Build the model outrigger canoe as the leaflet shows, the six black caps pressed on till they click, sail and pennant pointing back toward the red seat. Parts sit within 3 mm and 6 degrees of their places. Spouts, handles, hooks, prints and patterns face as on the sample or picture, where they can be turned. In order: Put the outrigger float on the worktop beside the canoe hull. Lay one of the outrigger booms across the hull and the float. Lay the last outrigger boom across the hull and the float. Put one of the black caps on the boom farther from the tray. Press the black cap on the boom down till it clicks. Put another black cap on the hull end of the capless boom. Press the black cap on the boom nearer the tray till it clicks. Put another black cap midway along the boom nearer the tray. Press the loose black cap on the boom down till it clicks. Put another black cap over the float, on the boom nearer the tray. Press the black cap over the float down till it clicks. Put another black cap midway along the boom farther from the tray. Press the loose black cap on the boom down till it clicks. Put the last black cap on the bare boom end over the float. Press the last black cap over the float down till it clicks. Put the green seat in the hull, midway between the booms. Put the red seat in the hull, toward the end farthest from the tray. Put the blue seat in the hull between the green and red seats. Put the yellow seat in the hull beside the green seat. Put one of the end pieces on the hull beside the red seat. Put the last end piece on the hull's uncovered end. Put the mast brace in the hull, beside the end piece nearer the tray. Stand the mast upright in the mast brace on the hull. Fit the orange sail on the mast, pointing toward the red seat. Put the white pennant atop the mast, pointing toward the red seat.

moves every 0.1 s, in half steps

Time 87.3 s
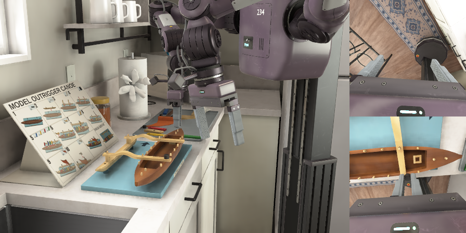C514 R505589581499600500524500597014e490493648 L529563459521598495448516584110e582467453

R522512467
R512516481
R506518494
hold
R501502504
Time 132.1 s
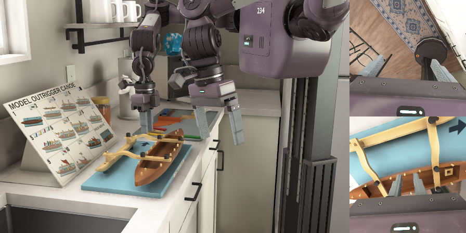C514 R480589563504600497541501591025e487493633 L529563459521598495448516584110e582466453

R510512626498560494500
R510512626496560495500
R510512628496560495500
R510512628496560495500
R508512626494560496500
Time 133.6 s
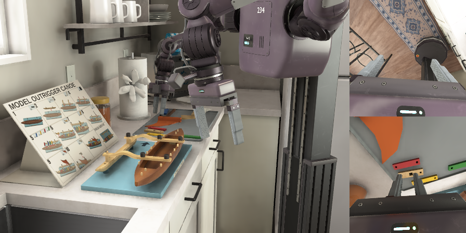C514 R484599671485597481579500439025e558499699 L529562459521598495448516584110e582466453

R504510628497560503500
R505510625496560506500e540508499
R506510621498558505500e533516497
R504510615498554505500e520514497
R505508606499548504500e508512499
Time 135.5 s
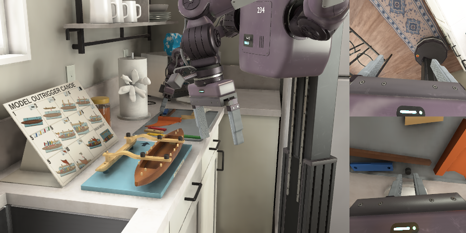C514 R486610727467594499501500400025e567505699 L529562459521598495448516584110e582466453

R504498492
hold
hold
R502500499
R499512498
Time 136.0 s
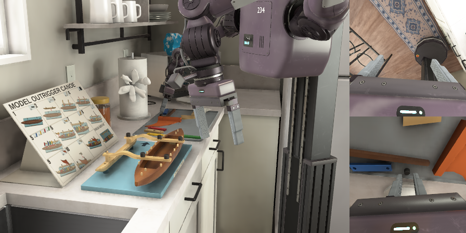C514 R486610726467594499501500400025e567505699 L529562459521598495448516584110e582466453

R495524498
R496526499
R496520499
hold
R502500499
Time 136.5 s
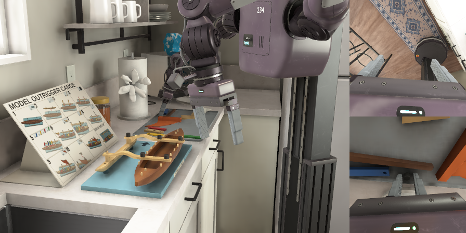C514 R484616726467594499501500400025e563507699 L529563459522598495448516584110e581466453

R504498499500500500475
hold
hold
hold
hold
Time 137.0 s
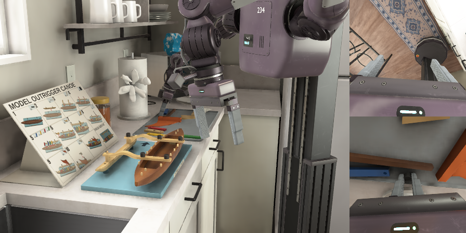C514 R484616726467595499501500400015e563507699 L529562459521598495448516584110e582466453

hold
hold
hold
R503478497
R501458491
R496458465
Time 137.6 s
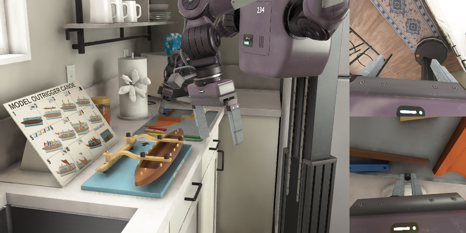C514 R484610724467595499501500400014e565505699 L529562459522598495448516584110e582466453

R490468436502498499500e521500499
R484476406502494499500e516502499
R479480384500494500500e502504499
R478482374498496501500e496504499
R478482374498494501500e481506500
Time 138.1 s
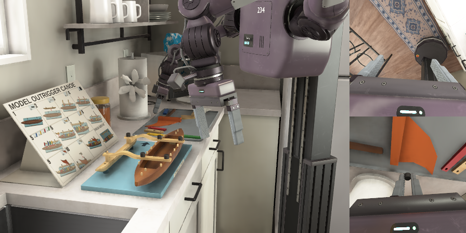C514 R479605699467595499505500400014e569506699 L529562459521598495448516584110e581466453

R480482374500494500500e471504502
R480480374500494500500
R478480374498494501500
R478482376498494501500e421480498
R478480376500494500500e402470492
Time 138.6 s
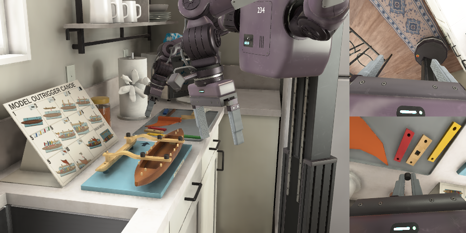C514 R472600661467595497511500401014e556504699 L529563459521598495448516584110e581466453

R480482374499494498500e390472483
R480482374499494498500
R478480374498494501500
R480480374
R478480376500496500500
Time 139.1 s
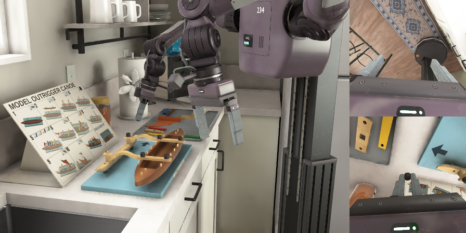C514 R465595626468595495516500401014e525498690 L529563459522598495448516584110e582466453

R478482376500494500500
R478482376500494500500e398480406
R480480374500494500500e405482397
R478478374501494502500e418486391
R480482374498494501500e432490390
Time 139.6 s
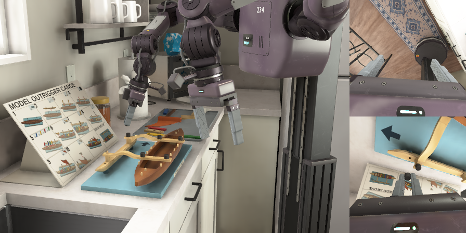C514 R458590591468595493521500402014e498493665 L529563459521598495448516584110e582466453

R478482376498494501500e444494386
R479480378500494500500e456496386
R480480380e466502383
R482482386498496501500e477502390
R483486396498494501500e486504399
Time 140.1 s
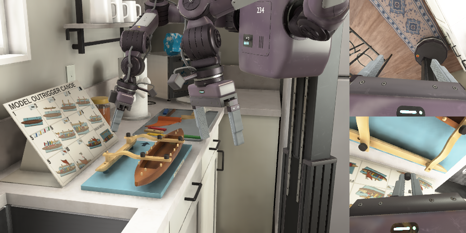C514 R452586558469595492526500403014e487492634 L529563459521598495448516584110e582466453

R486492412e495508411
R488502428501496502500e499512418
R491518450e504516439
R495528468498498501500e502522457
R498530488e502520476
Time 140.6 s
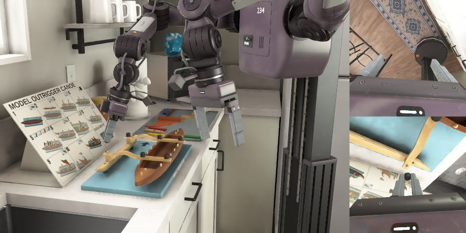C514 R449590541469595491528500404014e487495615 L529563458521598495448516584110e582466453

R499520498
R502510506
hold
hold
hold
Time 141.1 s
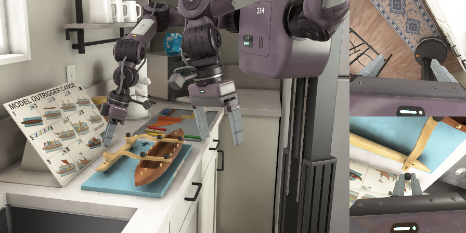C514 R449592542469595491528500404014e487497615 L529563459521598495448516584110e582466453

hold
hold
R500500506
hold
hold
hold
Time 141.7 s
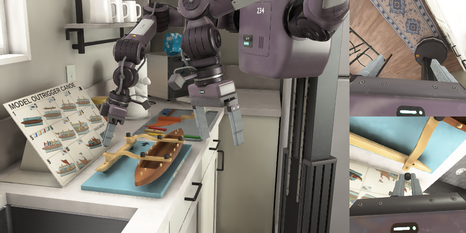C514 R449592542469595491528500404014e487497615 L529563459521598495448516584110e582466453

R504506505
R505516507
R503520508
R501518504
R501518504
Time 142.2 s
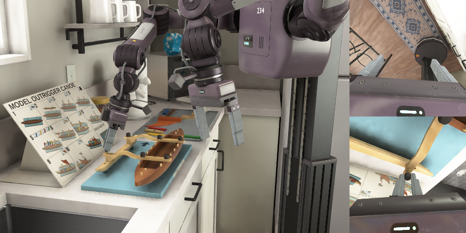C514 R449597543469595491528500404014e487499615 L529563459521598495448516584110e582466453

R503516501
R503508501
hold
hold
R501502504500500500510
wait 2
